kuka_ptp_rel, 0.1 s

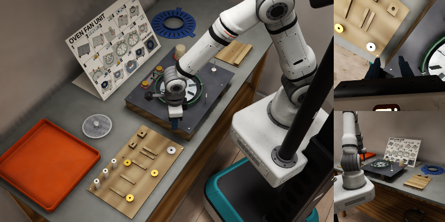R joints -65 23 120 0 37 1, 245 402 119, 0 0 -100, 90 -44 0, 44. Torso joints 493. Base. Camera -401 826 1170, 52 -32 -79, -52 -85 0

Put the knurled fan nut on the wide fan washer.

PTP_REL {A1 -1.69, A2 1.76, A3 -0.54, A4 -0.06, A5 -1.14, A6 -2.26}
